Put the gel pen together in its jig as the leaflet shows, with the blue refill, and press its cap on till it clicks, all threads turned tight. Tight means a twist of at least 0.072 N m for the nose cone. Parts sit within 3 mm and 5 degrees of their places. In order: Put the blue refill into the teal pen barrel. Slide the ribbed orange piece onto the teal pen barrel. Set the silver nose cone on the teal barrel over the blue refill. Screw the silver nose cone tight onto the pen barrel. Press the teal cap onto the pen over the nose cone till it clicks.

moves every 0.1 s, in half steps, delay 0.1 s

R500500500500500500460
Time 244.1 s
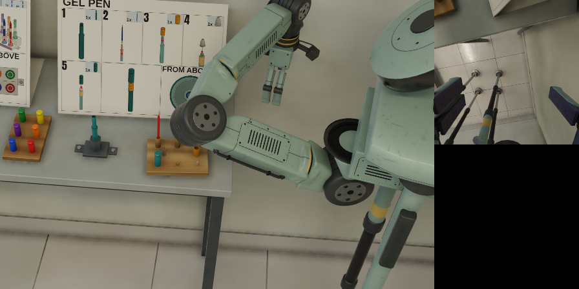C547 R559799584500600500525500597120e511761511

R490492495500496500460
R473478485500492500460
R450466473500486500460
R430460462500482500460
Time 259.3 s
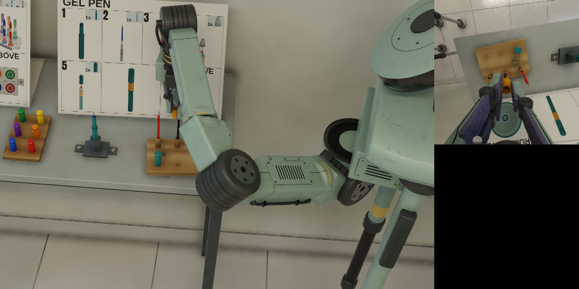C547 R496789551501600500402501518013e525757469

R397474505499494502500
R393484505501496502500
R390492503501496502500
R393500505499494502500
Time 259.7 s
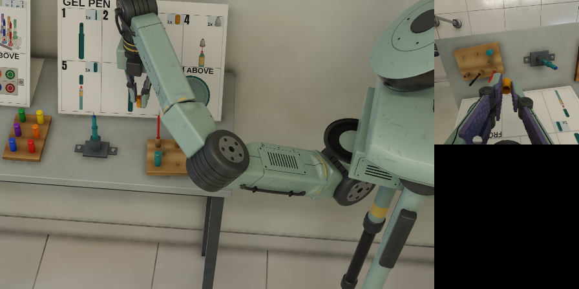C547 R475784552501600500401501514013e520755480

R397512505499494504500
R406522505499496504500
R425536501499496502500
R452546502499496502500
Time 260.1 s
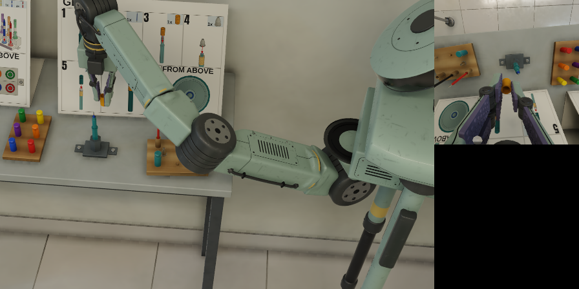C547 R455786553501600500401501511013e515758493

R477546500
R492538500
R498520499
R500508500
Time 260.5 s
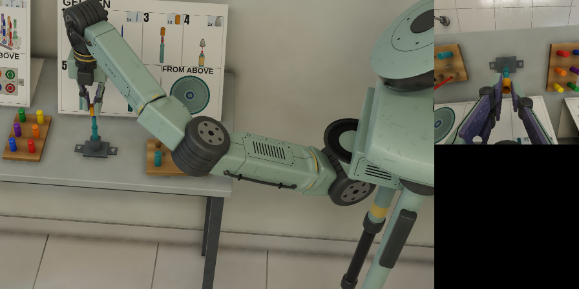C547 R450795553500600500400500509013e512762495

hold
hold
R500504500
R500506500
R500508500
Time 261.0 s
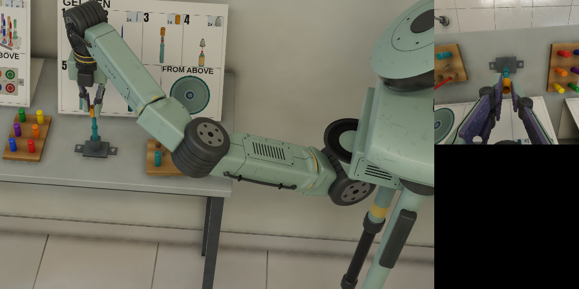C547 R450795553500600500400500509013e512762494

R500508500
R500510500
R500510500
hold
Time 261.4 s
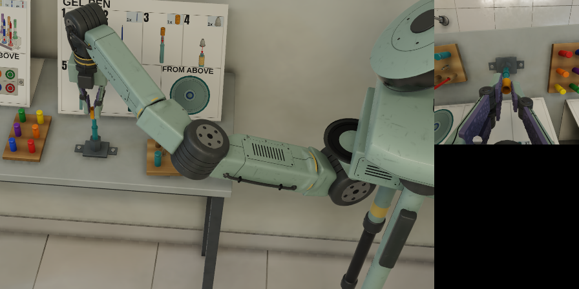C547 R450797553500600500400500509013e512763494

hold
hold
R500520500
R500538500
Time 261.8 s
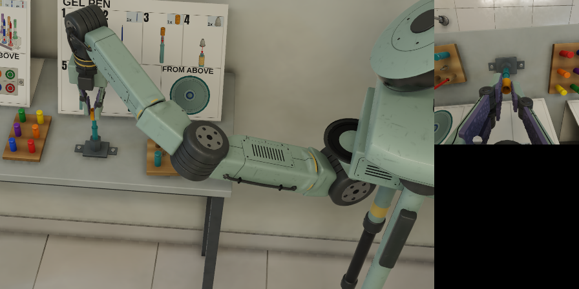C547 R450798553500600500400500509013e512764493

R499542498
R500528500
R500514500
hold
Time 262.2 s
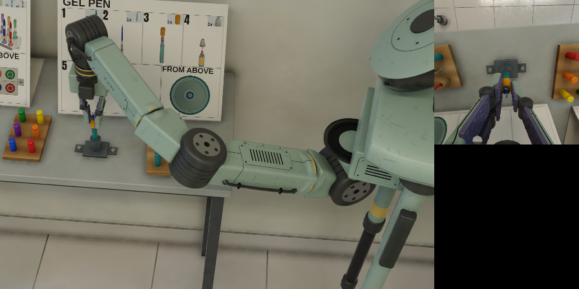C547 R450805553500600500400500509013e511767491

R500502500
hold
R500502500500500500510
R500502500500500500508
hold
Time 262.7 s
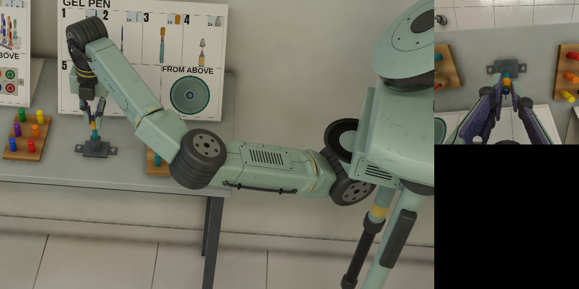C547 R450805553500600500400500509013e511767491

hold
R500494500
R500472500
R500446500
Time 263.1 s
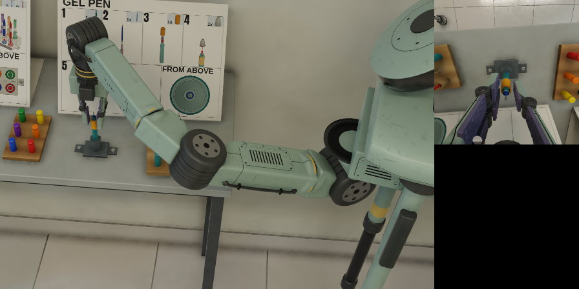C547 R450805553500600500400500509021e511767491

R502434501
R510436499
R538446495500496500500
R568458490500494500500
